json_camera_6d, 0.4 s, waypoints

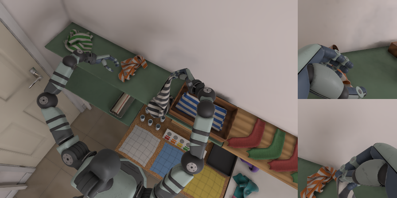R 115 -116 814, -84 -9 54, 35 -84 41, 0, tips 10 40 104, 18 39 104, 3 44 108, -11 38 102. L -202 -186 1003, 66 68 31, -57 73 -38, 37, tips 13 -15 105, 17 -64 106, 4 -65 105, -11 -65 102. Base. Camera 1431, 6 -42 -91
{"right": {"position": [0.115, -0.116, 0.814], "rotation": [-0.416, -0.530, -0.739, 0.348, -0.844, 0.408], "gripper": 0.000, "thumb": [0.010, 0.040, 0.104], "index": [0.018, 0.039, 0.104], "middle": [0.003, 0.044, 0.108], "ring": [-0.011, 0.038, 0.102]}, "left": {"position": [-0.202, -0.186, 1.003], "rotation": [0.485, -0.075, -0.871, -0.570, 0.728, -0.380], "gripper": 0.037, "thumb": [0.013, -0.015, 0.105], "index": [0.017, -0.064, 0.106], "middle": [0.004, -0.065, 0.105], "ring": [-0.011, -0.065, 0.102]}, "base": [0.000, 0.000, 0.000]}

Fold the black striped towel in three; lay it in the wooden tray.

{"right": {"position": [0.115, -0.115, 0.813], "rotation": [-0.416, -0.530, -0.739, 0.349, -0.844, 0.408], "gripper": 0.000, "thumb": [0.017, 0.072, 0.087], "index": [0.015, 0.021, 0.095], "middle": [0.004, 0.030, 0.099], "ring": [-0.011, 0.038, 0.102]}, "left": {"position": [-0.202, -0.185, 1.003], "rotation": [0.485, -0.075, -0.871, -0.569, 0.729, -0.380], "gripper": 0.037, "thumb": [0.013, -0.015, 0.105], "index": [0.017, -0.064, 0.106], "middle": [0.003, -0.065, 0.105], "ring": [-0.011, -0.065, 0.102]}, "base": [0.000, 0.000, 0.000]}
